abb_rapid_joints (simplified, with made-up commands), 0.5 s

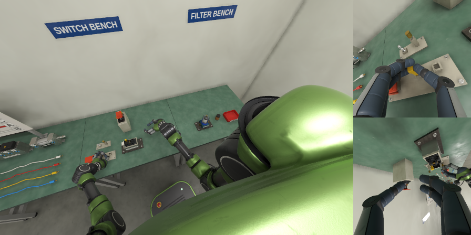R joints -10 -8 106 -12 -35 -101, 580 -76 980, 54 61 -58, -74 67 1, 30, tips 0 -24 145, 12 23 147, -12 23 147. L joints 19 4 78 36 -71 4, 620 300 858, 83 0 -55, -39 -71 -58, 1, tips 0 11 144, 12 -4 145, -12 -12 147. Torso joints 737. Base. Camera 96 -36 1732, 50 -29 -82, -51 -86 0
T_ROB_R: MoveAbsJ [-9.9,-8.1,105.8,-12.0,-34.9,-100.9], v10, fine, tool0;
T_ROB_R: g_MoveTo 29.6;
T_ROB_R: Set_thumb [0.0,-23.6,145.4];
T_ROB_R: Set_index [11.5,23.0,146.8];
T_ROB_R: Set_middle [-11.5,23.0,146.8];
T_ROB_L: MoveAbsJ [18.9,4.5,77.6,36.4,-70.9,3.8], v10, fine, tool0;
T_ROB_L: g_MoveTo 1.2;
T_ROB_L: Set_thumb [0.0,10.7,144.3];
T_ROB_L: Set_index [11.5,-3.6,144.7];
T_ROB_L: Set_middle [-11.5,-11.5,146.7];
Set_torso [737.1];
Set_base [0.0,0.0,0.0];

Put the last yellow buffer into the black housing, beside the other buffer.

T_ROB_R: g_MoveTo 30.1;
T_ROB_R: Set_thumb [0.0,-23.7,145.5];
T_ROB_R: Set_index [11.5,22.9,146.9];
T_ROB_R: Set_middle [-11.5,23.3,147.0];
T_ROB_L: MoveAbsJ [4.5,0.0,98.0,24.1,-80.6,27.1], v200, fine, tool0;
T_ROB_L: g_MoveTo 0.0;
T_ROB_L: Set_thumb [0.0,5.3,142.0];
T_ROB_L: Set_index [11.5,-1.8,144.0];
T_ROB_L: Set_middle [-11.5,-3.3,143.6];
Set_base [-0.1,-0.1,0.0];
